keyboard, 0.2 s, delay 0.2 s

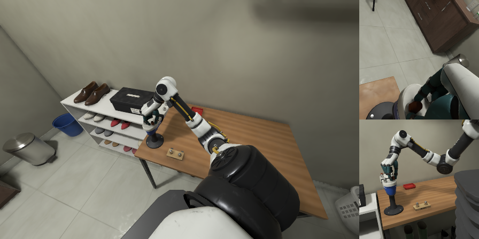R -142 479 438, 0 100 0, -93 0 -36, 9, tips 16 29 125, 15 63 126, 7 44 64, -9 41 57, -22 40 52. Base. Head -47 45. Camera 687, 1 72 70, 100 -1 0

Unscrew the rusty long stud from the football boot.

> e19 z5 middle -1 1 -1 little 0 0 2
